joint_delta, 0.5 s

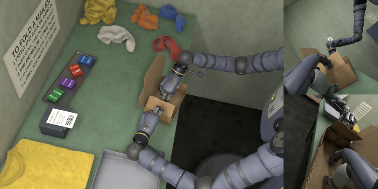R joints 32 20 -32 90 59 -79 -41, 526 -73 17, 0 0 -100, 27 96 0, 35, tips 15 22 124, 24 72 126, 6 73 125, -10 40 66, -22 39 59. L joints 34 25 -29 63 124 -80 -92, 533 91 68, -4 -77 -64, 0 64 -77, 53, tips 15 -14 124, 23 -82 125, 7 -80 125, -10 -40 66, -22 -39 60. Torso joints 690. Base. Camera 397 848 1246, 17 -58 -80, -92 -38 7

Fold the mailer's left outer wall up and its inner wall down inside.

R495500491482490502491510t499490501i500500501m500501500r500500500l500499501 L508501487518479518525499t500500500i501502500m500500500r500500500l500500500 T499 B500500500
